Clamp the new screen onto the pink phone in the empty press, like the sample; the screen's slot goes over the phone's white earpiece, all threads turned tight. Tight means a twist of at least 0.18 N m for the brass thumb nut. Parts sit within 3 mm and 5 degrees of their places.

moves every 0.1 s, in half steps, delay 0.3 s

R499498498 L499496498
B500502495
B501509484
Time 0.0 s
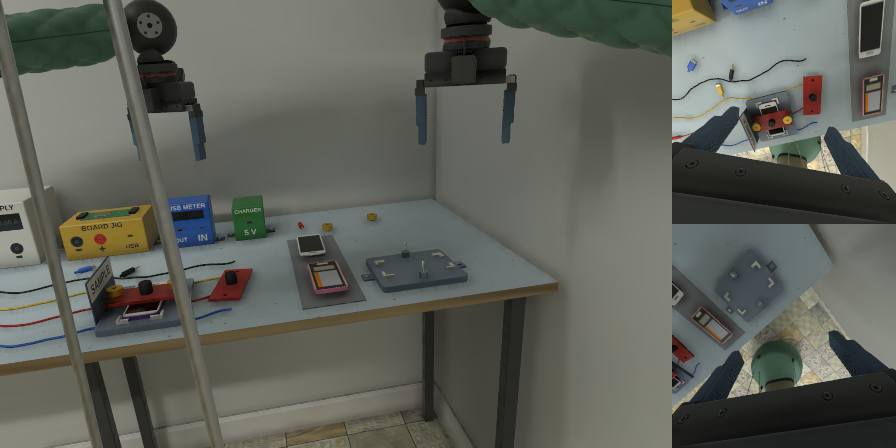C519 R548525421500600500596500470110e599494307 L425530450500600500596500471110e313481391

L501498497 B503517469
R497496499 B504524454
B505530443
B506534436
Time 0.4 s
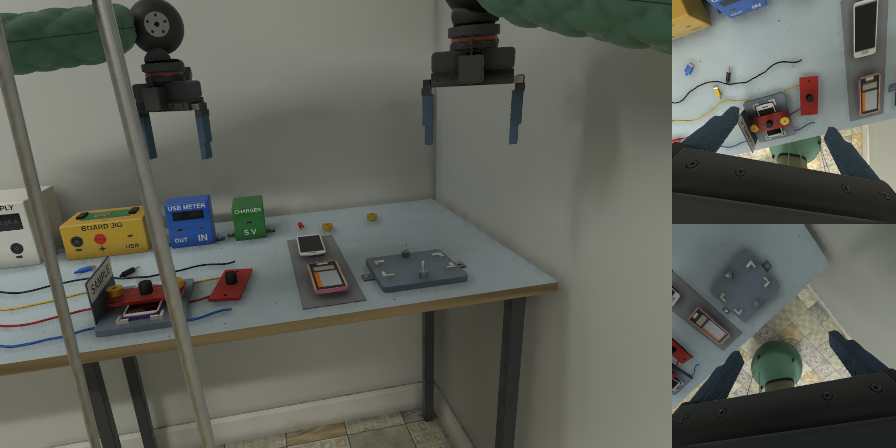C519 R552525417500600500594500466110e597494301 L431529452500600500594500466110e316481399

B506536431
B506534433
B506533435
B505528445
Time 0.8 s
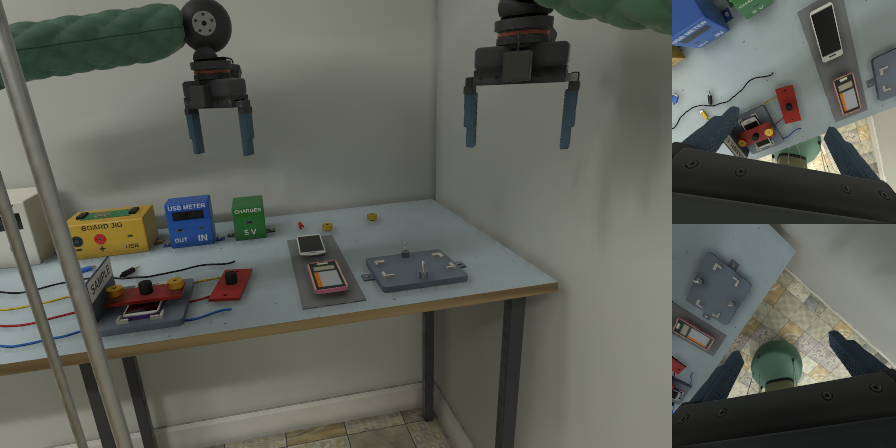C519 R564525400500600500586500449110e587494278 L452530458500600500586500449110e329481427

B503522457
B502515471
B501506488
hold
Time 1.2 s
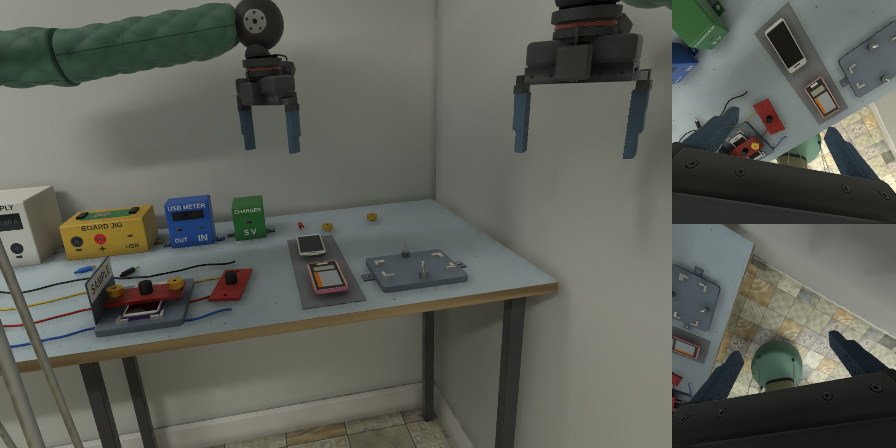C519 R574525383500600500576500435110e575494259 L472530459500600500576500435110e346481449

hold
hold
hold
hold
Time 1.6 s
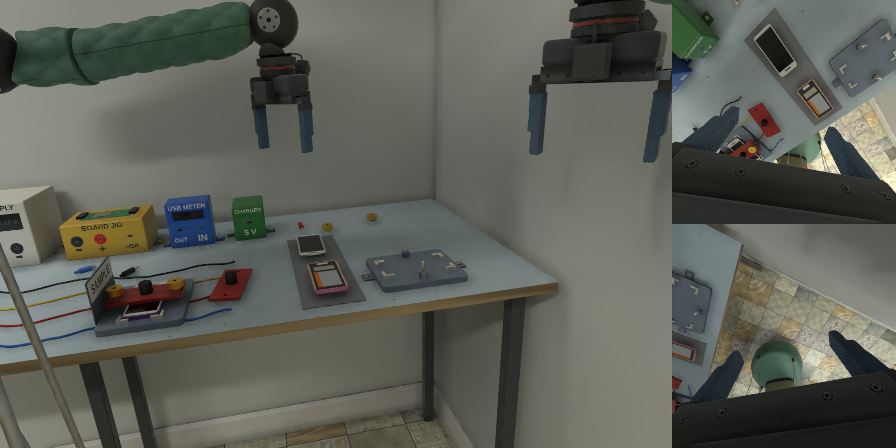C519 R575525381500600500574500433110e573494256 L475530459500600500574500433110e349481452

L506506485500490500470
L515514470500478500500
L527524453500462500500
L533530442500444500500
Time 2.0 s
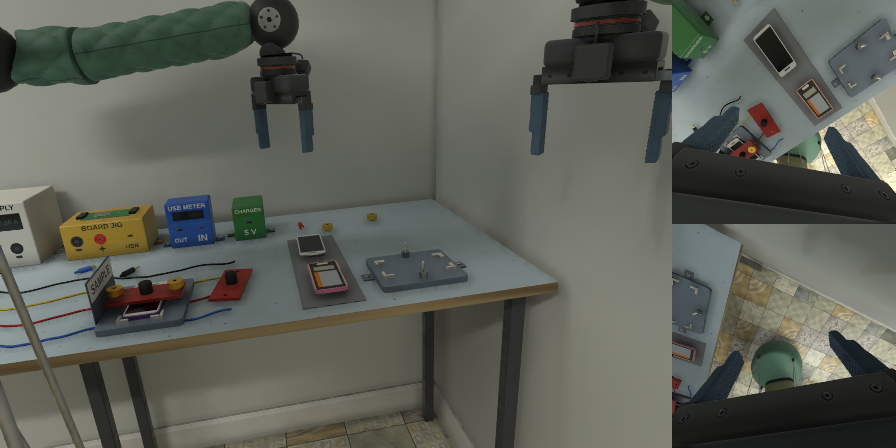C519 R575525381500600500574500433110e573494256 L476530458500600500576500436110e349482451

L535532440500432500500
L535532440502428499500
L534534438502430499500
L532532443500440500500
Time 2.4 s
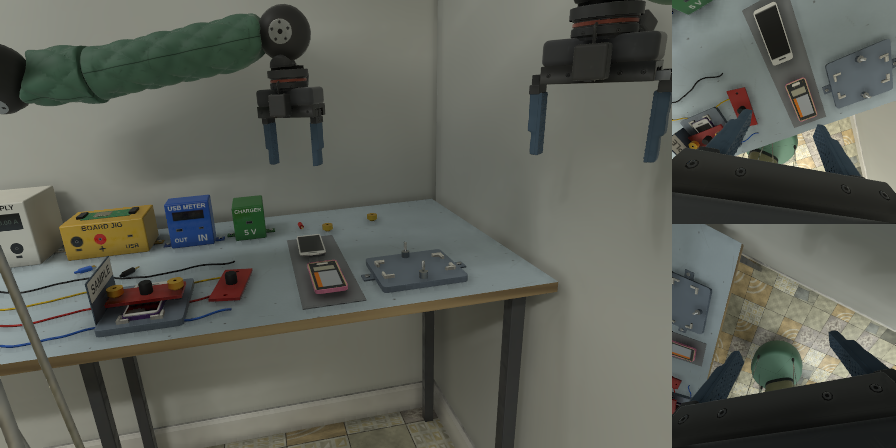C519 R575525381500600500574500433110e573494257 L482537447500600499595500470080e356493444

L525524456500456500500
L517516469500474500500
L509508482500488500500
hold
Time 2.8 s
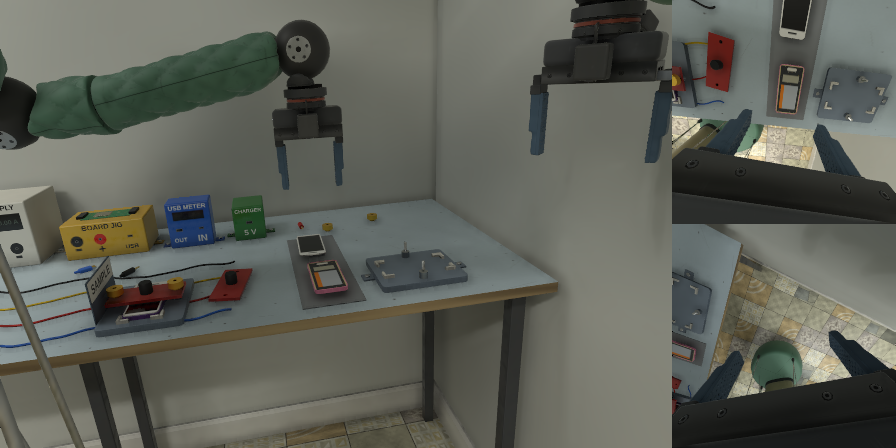C519 R575525381500600500574500433110e573494257 L489544435500600500599500514080e364506434

hold
L496498499
hold
hold
L497496499
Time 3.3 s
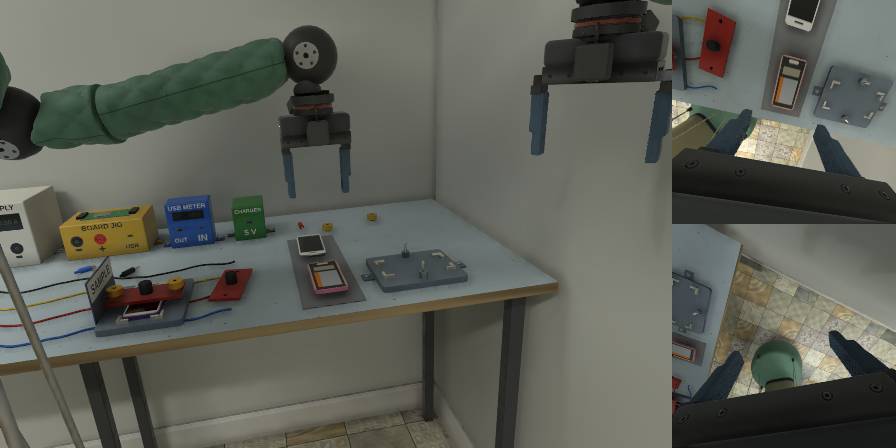C519 R575525381500600500574500433110e573494256 L491545433500600500598500519080e365508432

L497496497
hold
hold
hold
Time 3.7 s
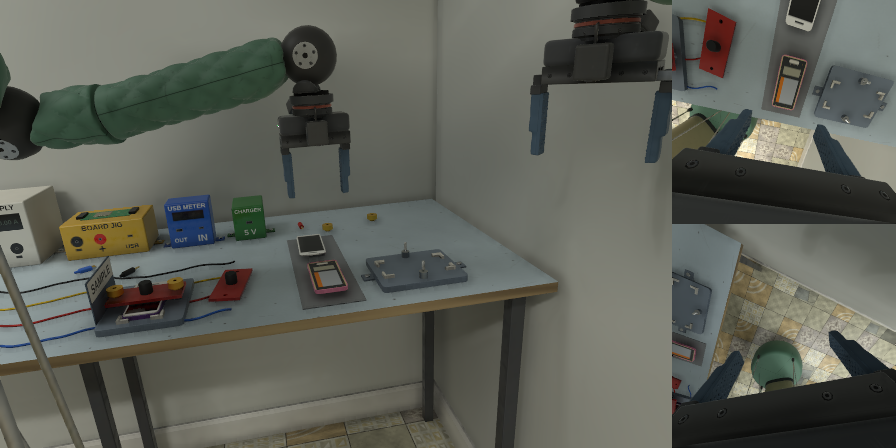C519 R575525381500600500574500433110e573494256 L491545433500600500598500519080e365508432

R497500499 L498500501
R497512499e499516511 L498512501e509510508
R497526499e499532511 L497526499e509526508
R497538499e499542511 L497538499e509540501
R500546500e497544509 L500546500e508544497
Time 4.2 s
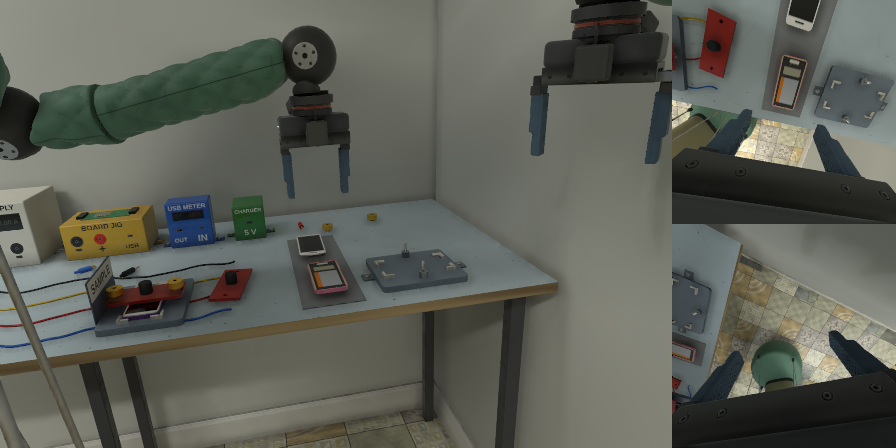C519 R575526381500600500574500433110e573494256 L491546433500600500598500519080e365508432

R497548499e497544509 L499548498e508544497
R497538499e499540509 L497538499e509540501
R497534499e501540510 L497534499e509540501
R497534499e499540511 L497536499e509540501
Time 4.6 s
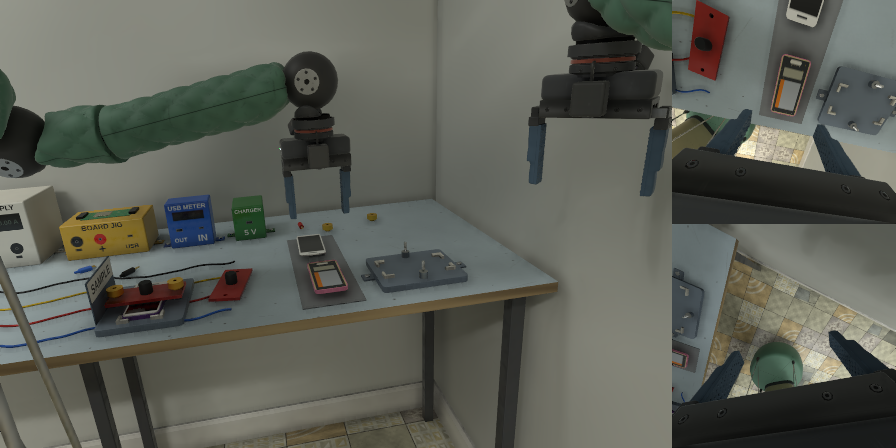C519 R575536381500600500575500433110e573502256 L491556433500600500598500519080e365515432

R497536499e499540511 L497538499e509540501
R497538499e499542511 L497538499e509542501
R499536498e499542511 L500536500e509542501
R499530498e502540512 L500530500e509540503
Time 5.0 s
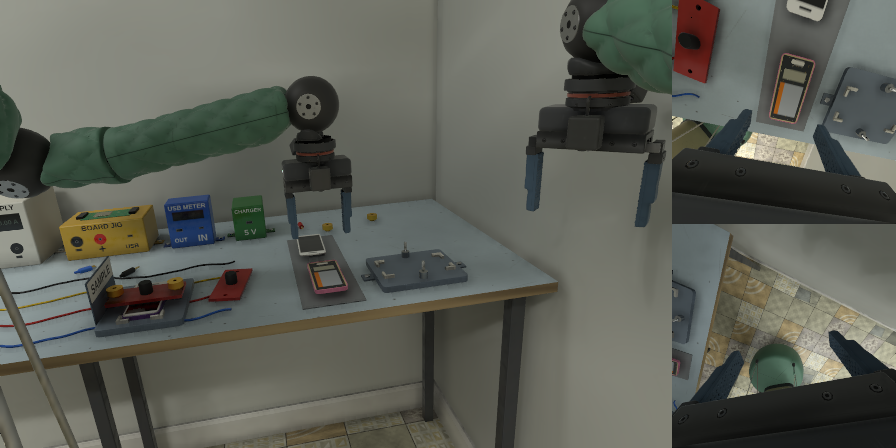C519 R575546381500600500574500433110e573513256 L490566433500600500598500519080e365526432

R498516501e502530512 L497516499e510530505
L497504499
R497496499
hold
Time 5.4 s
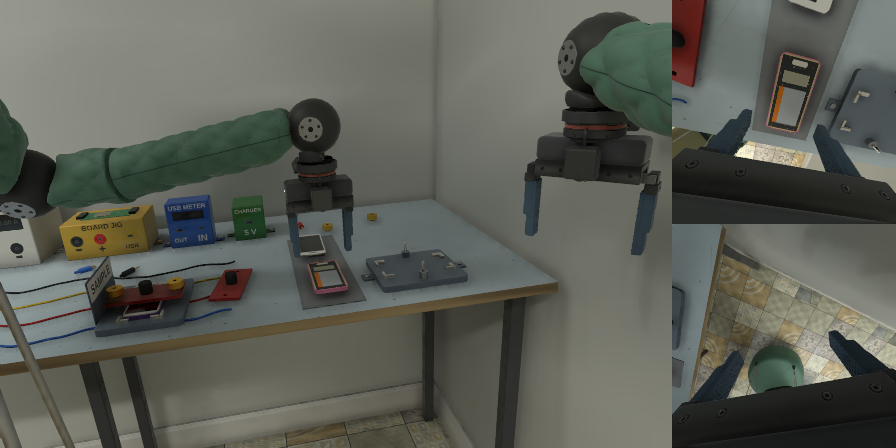C519 R575553381500600500574500433110e573520256 L491572433500600500598500519080e365533432

hold
hold
L502514499500500500490
L504534501
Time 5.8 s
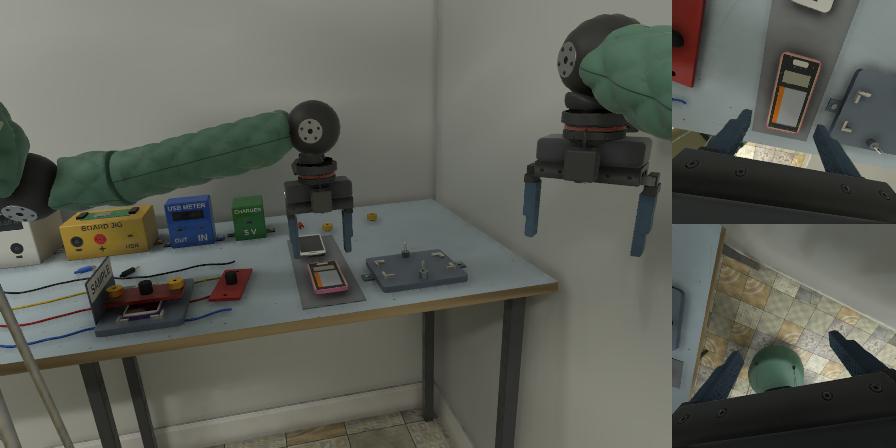C519 R575553381500600500574500433110e573521257 L490572433500600500598500519080e365534433

L506548500502502499500
L504552499
L501540497
L497526499
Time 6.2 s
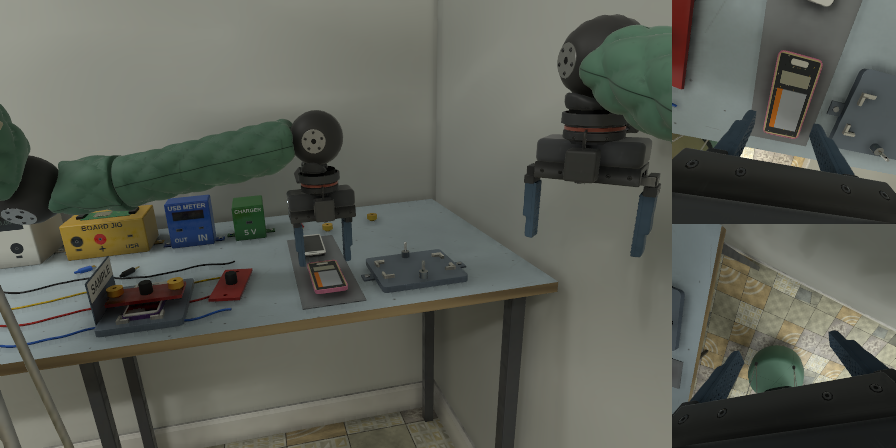C519 R575553381500600500574500433110e573521257 L492579433500600500598500519070e366536431

hold
hold
L500498500
hold
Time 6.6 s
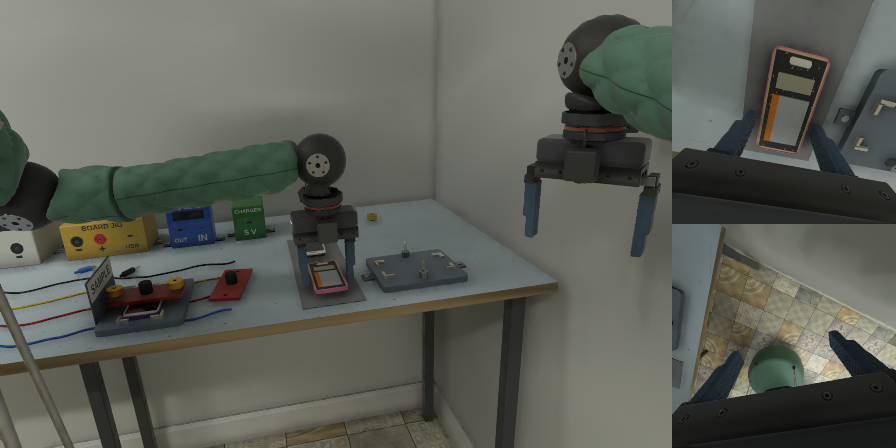C519 R575553381500600500574500433110e573521257 L492586433500600500598500518070e366537429

hold
hold
L497498499500500500494
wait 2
L498496501500500500494
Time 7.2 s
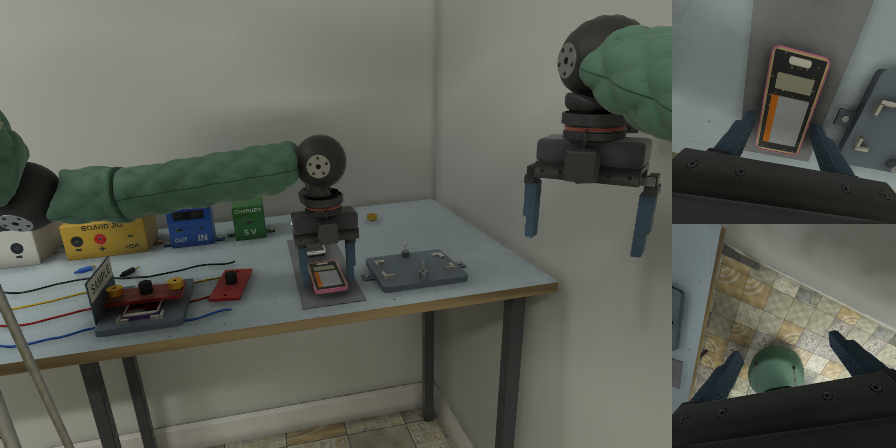C519 R575553381500600500574500433110e573521257 L492586433500600501598500518070e366537429

hold
L497498499500500500494
L497498499
hold
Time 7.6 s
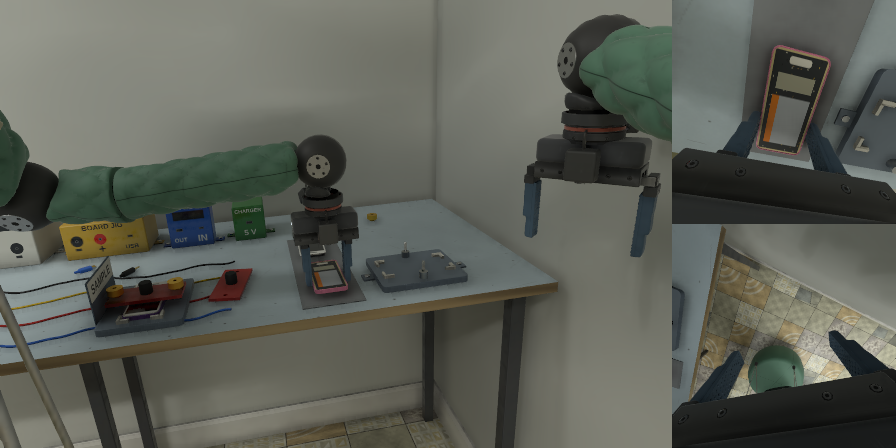C519 R575553381500600500574500433110e573521257 L492586433500600500598500518059e366537429

L500486500500502500500
L500464500500506500500
L512446504499524498500
L531440511500552500500e541462547
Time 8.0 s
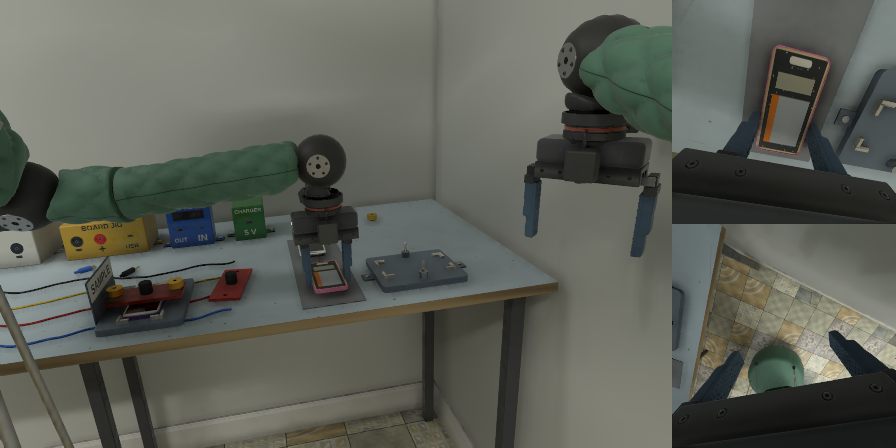C519 R575553381500600500574500433110e573521257 L492586433500600500598500518059e366537429

L547448516500574500500e559452558
L559468520500584500500e568454553
L564484521500588500500e572458544
L561490520500588500500e570458538
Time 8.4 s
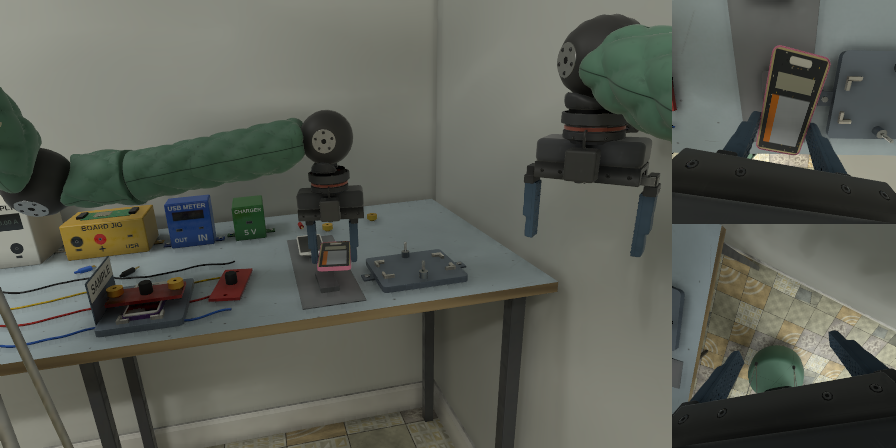C519 R575553381500600500574500433110e573521257 L499574435500600501598500482059e373530438

L561494520500590500500
L564498521499588498500
L569506523499582498500
L569522523500570500500
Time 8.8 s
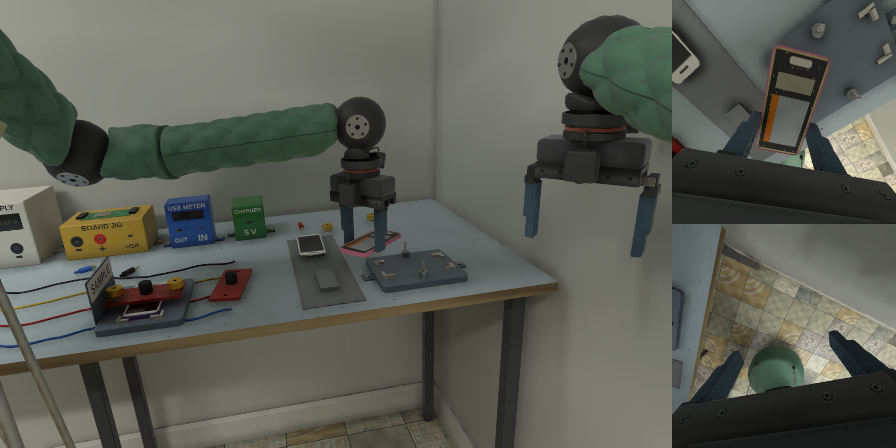C519 R575553381500600500574500433110e573521257 L513573440500600500566500425059e387521447

L554536518500548500500
L523542507
L501532502501504497500
L495514497
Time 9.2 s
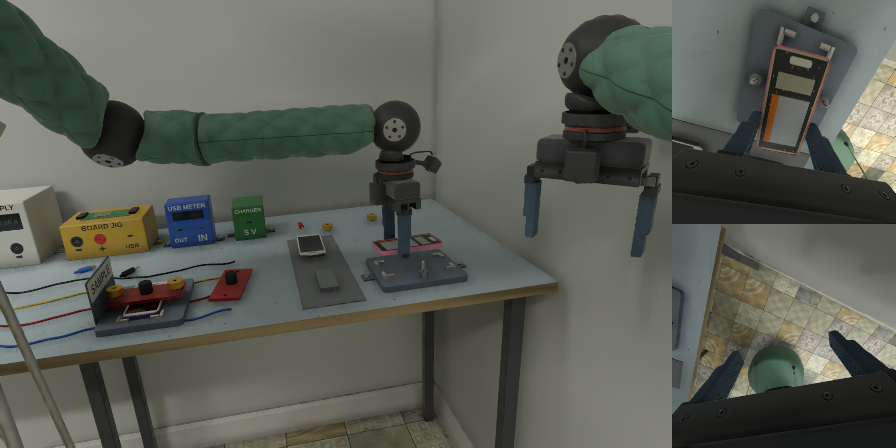C519 R575553381500600500575500433110e573521256 L527578445499600500520500402059e401515449

hold
hold
hold
hold
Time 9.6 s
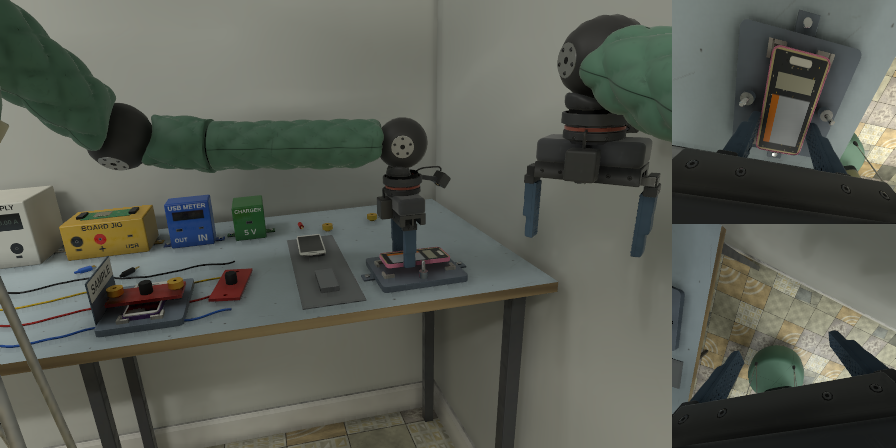C519 R575553381500600500574500433110e573521256 L528582445500600500518500402059e401517448

hold
L498496501
hold
hold
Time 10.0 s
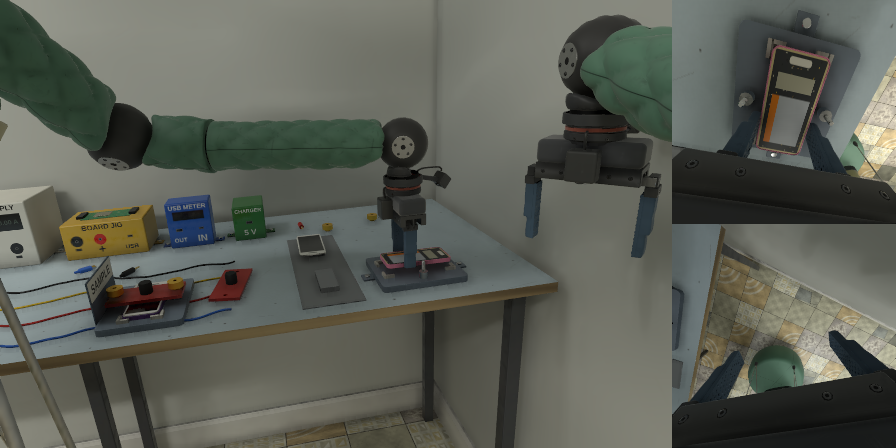C519 R575553381500600500574500433110e573521256 L528583445500600500518500402059e401517448

hold
L496504499
L496512499501500497500
L496512499
L496508501
L498506501
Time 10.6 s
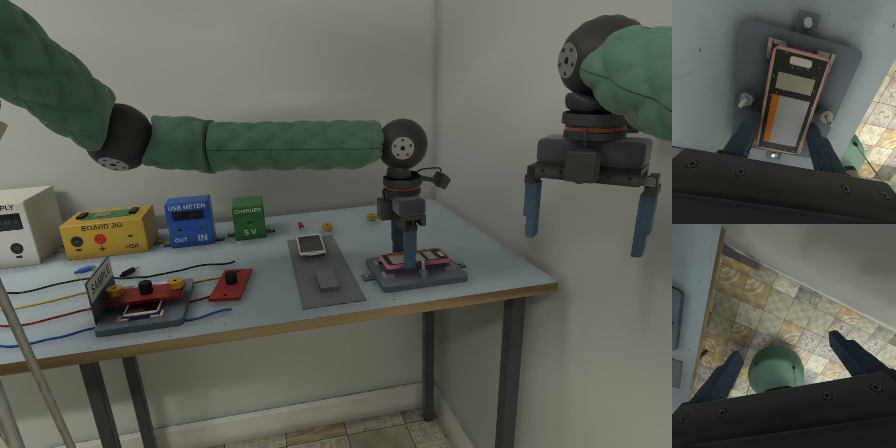C519 R575553381500600500574500433110e573521256 L528584445501600500518500402059e401517448

L497506499
hold
hold
hold
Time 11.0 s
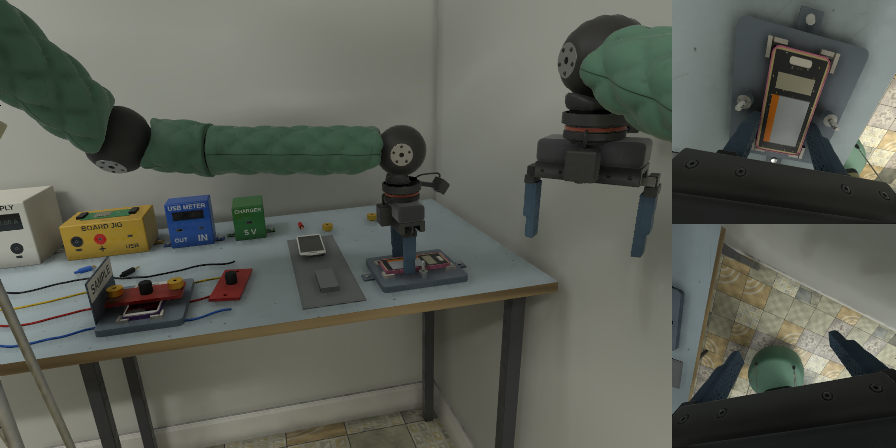C519 R575553381500600500574500433110e573521256 L528586445501600501518500402059e401518447

L497498499500500500510
hold
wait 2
L498486501
L498468501e511486509
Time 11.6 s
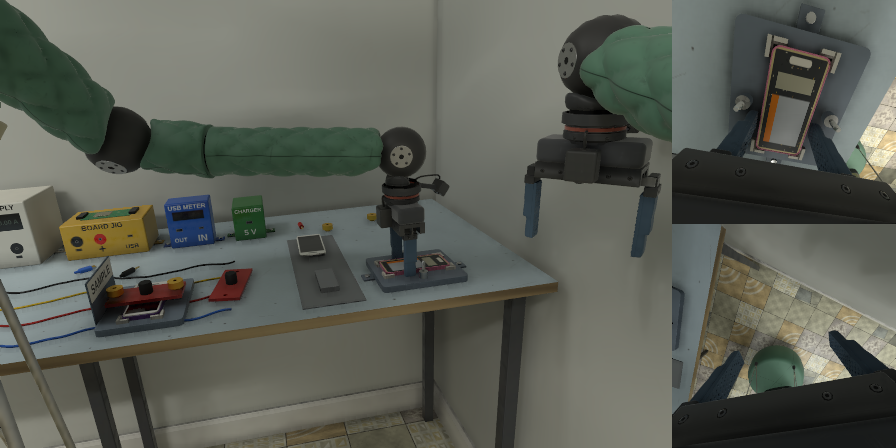C519 R575553381500600500574500433110e573521256 L528587445501600501518500402069e401518447

L490448508500506500500
L477430518500516500500
L454434541500534500500
L432462561498556501500
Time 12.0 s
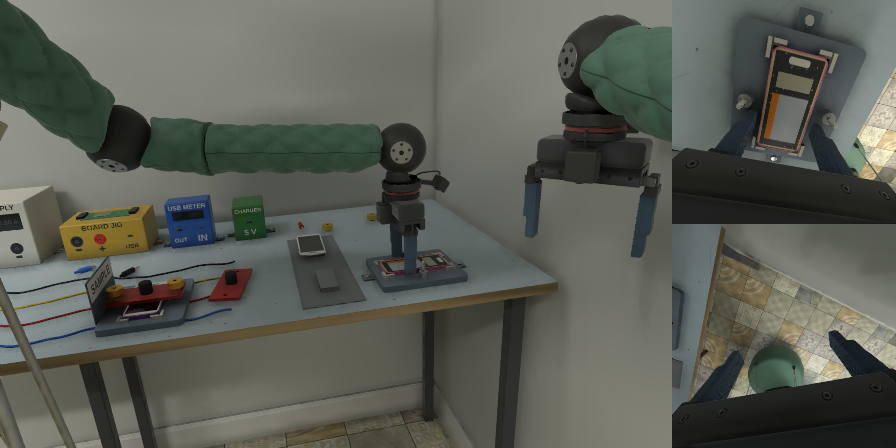C519 R575553381500600500574500433110e573521256 L528584445501600500518500402069e401517448

L419484573498570501500
L417494574500580500500
L422498568500582500500
L424498568500582500500
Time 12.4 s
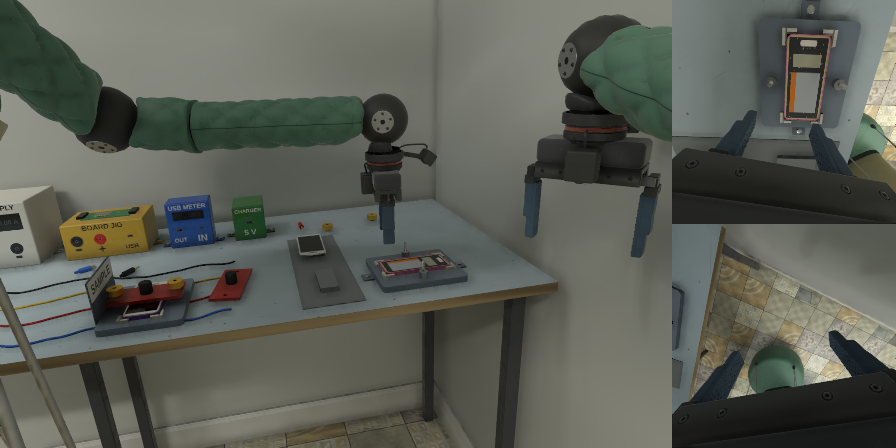C519 R575553381500600500575500433110e573521256 L519572453501600500493500400069e391509456

L424498568500582500500e451454523
L422498568501582502500e452454520
L424498570501576502500e456462515
L425506565500566500500e456472508
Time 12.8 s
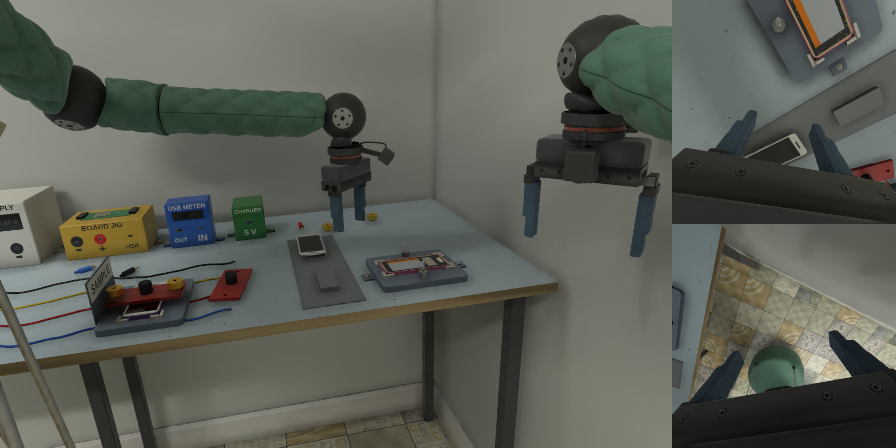C519 R575553381500600500574500433110e573521256 L499572471501600499430500428069e372495464

L441512551500548500500e472484503
L463520534502530499500e492498501
L484518514502516499500
L493508504
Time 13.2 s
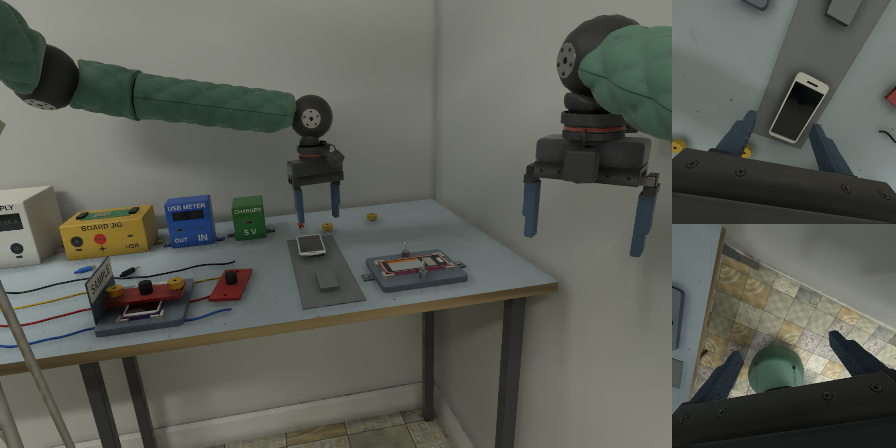C519 R575553381500600500574500433110e573521256 L483573486500600499404500474069e360488466

hold
hold
L501496496500500500500
L501504496
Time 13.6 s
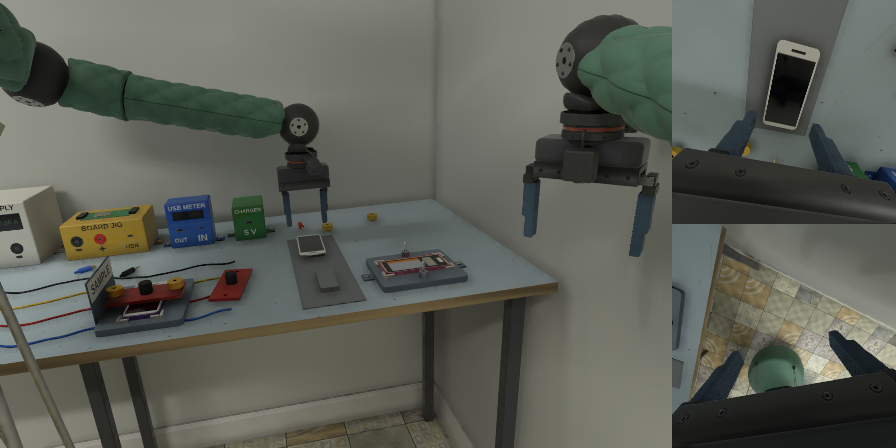C519 R575553381500600500574500433110e574522256 L479577489500600500401500484069e359488466

L501520497
L500532500500502500500
L500536500
L501532497
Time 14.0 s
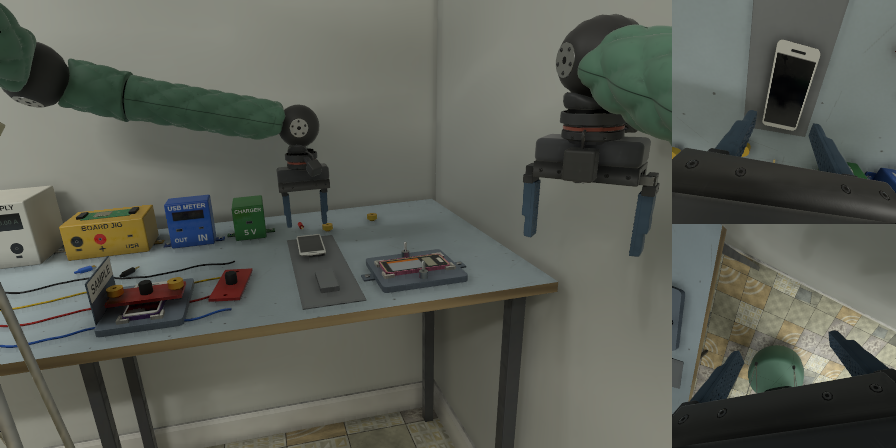C519 R575553381500600500574500433110e574522256 L479579489500600500401500484069e359489465

L501518497
L501506497
L499500498
hold
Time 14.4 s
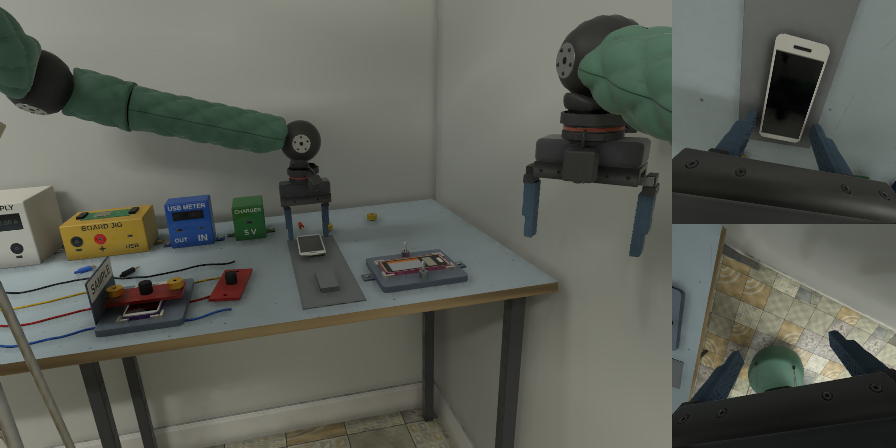C519 R575553381500600500574500433110e573522256 L480586490500600500401500485069e361492464

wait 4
L501496496
hold
L501496497
hold
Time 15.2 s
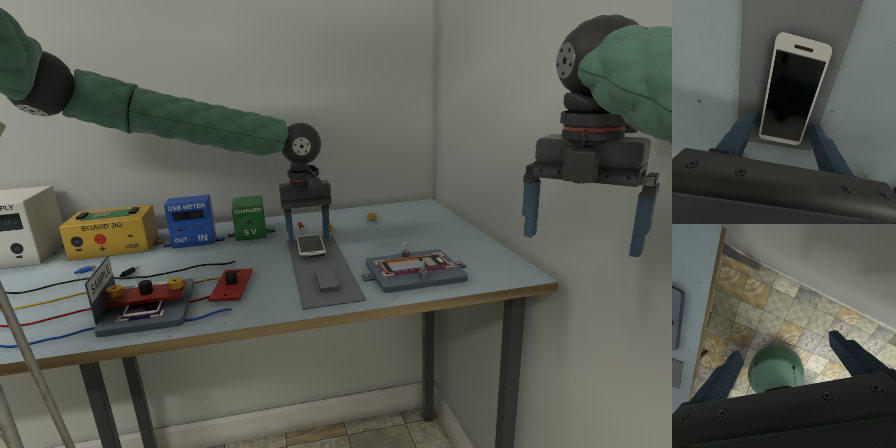C519 R575553381500600500574500433110e574522256 L480586489500600500401500485069e361492464

hold
L499496498500500500496
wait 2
L499496498500500500496
hold
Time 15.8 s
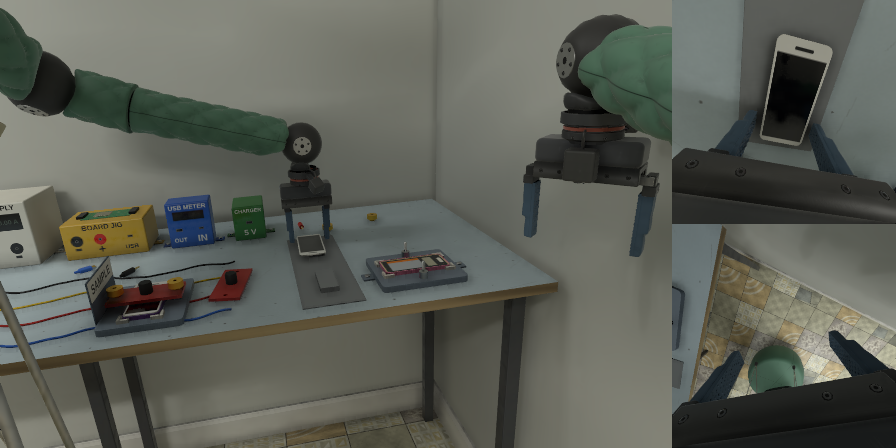C519 R575553381500600500574500433110e574522256 L480586489500600500401500485068e362492464

L499496498500500500496
hold
L499498498500500500496
hold
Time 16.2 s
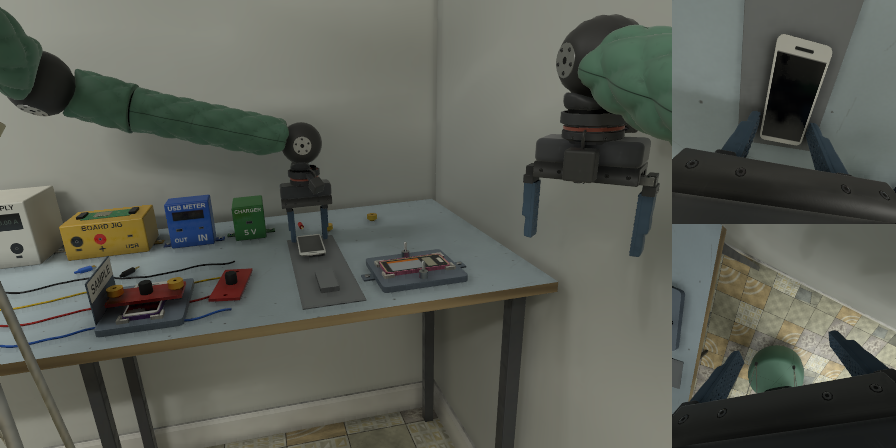C519 R575553381500600500574500433110e574522256 L480586489500600499401500485057e362492464

L499498496502500499496
L499494496
L499478498500498500500
L504456494500494500500
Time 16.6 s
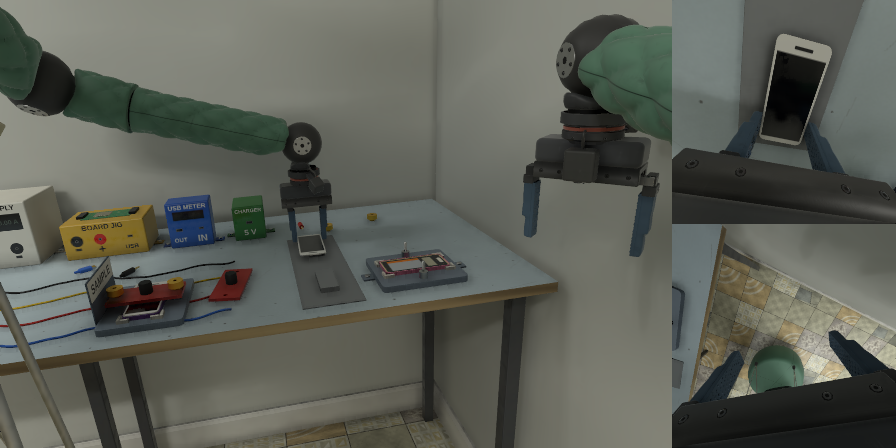C519 R575553381500600500574500433110e574522256 L480586489500600500401500485055e361492464

L520438477501476502500
L540434457501454502500
L561452437500436500500e554516499
L572476425500424500500
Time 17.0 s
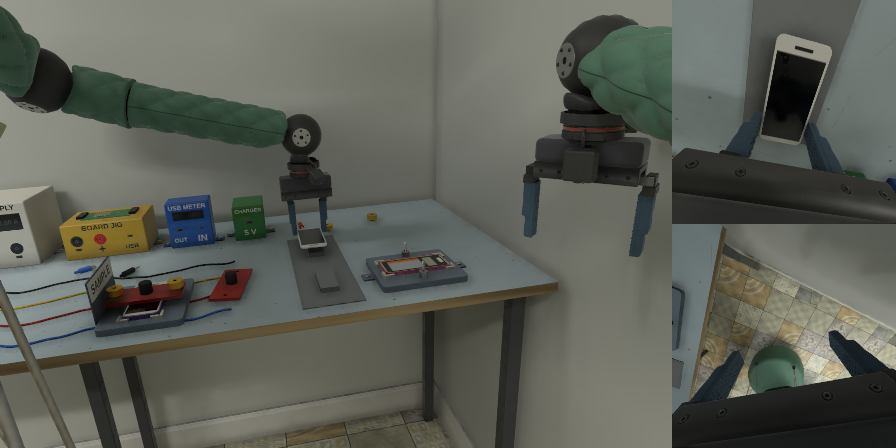C519 R575553381500600500574500433110e573522256 L482578488500600500403500477055e361490465

L575492422500418500500
L572498425500416500500
L569498428500418500500
L570496426500418500500
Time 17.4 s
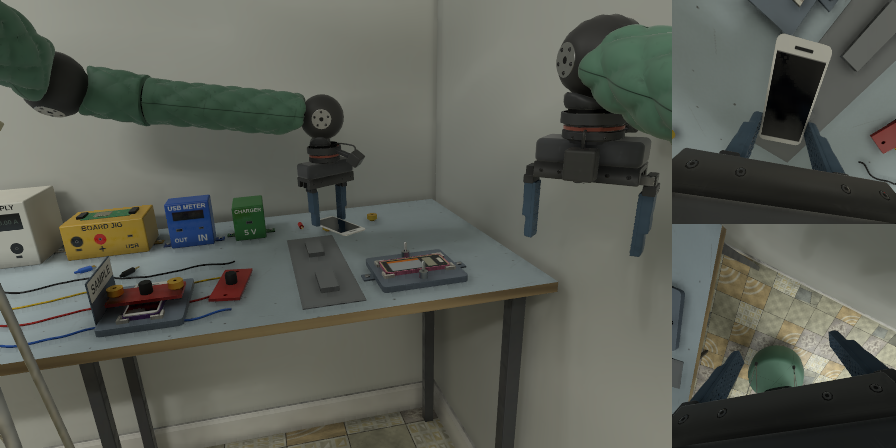C519 R575553381500600500574500433110e573521256 L497572473500600500430500429055e372496463

L573498421500418500500e582548468
L577500422499422498500
L570516426499438498500
L556532441500460500500
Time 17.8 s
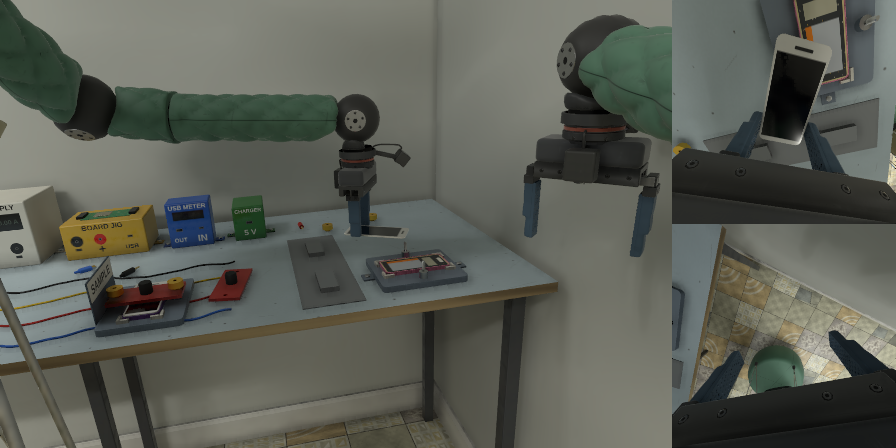C519 R575553381500600500574500433110e573521256 L513572457500600500484500401055e386506458

L532538468500480500500
L507536489
L496522499
hold
